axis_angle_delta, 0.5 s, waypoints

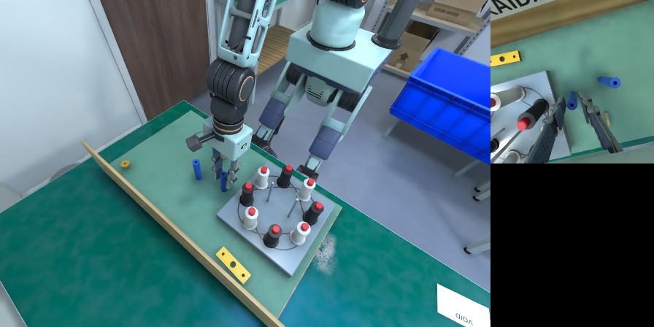R 520 1 77, 9 0 -100, 1 -100 0, 32. Base. Camera 760 233 589, -49 -34 -80, -63 77 6

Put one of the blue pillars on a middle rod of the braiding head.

position: 0.1 -0.1 0.0; rotation: -0.14 -0.98 -0.14 0.1; gripper: 0.0
base: 0.0 0.0 0.0
